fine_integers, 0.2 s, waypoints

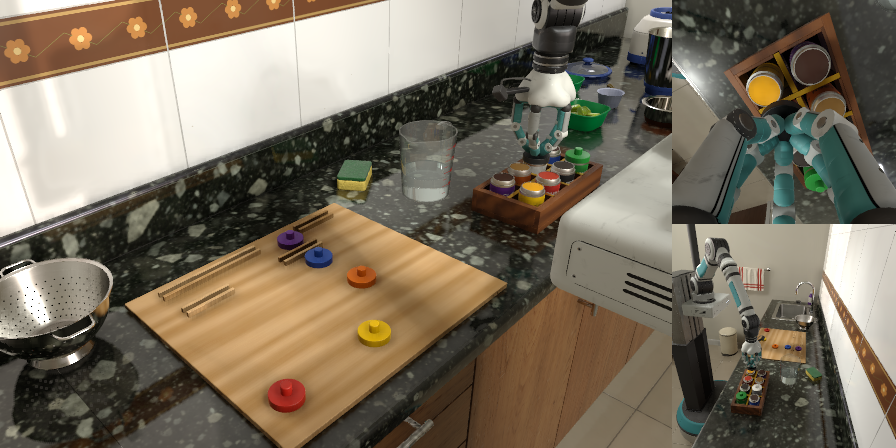R 475 -361 995, 0 1 -100, 17 -98 -1, 9, tips 0 -12 146, 12 -4 146, 8 11 147, -7 10 146, -12 -4 146. Base. Camera -30 664 1463, 63 -60 -50, -70 -71 -3
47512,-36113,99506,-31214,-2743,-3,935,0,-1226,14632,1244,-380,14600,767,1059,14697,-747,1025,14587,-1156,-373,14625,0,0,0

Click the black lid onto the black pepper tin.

46993,-41910,99594,-31295,-2737,19,0,0,349,13668,-763,395,13200,-635,-939,13096,443,-664,13206,918,320,13171,-2,-2,0
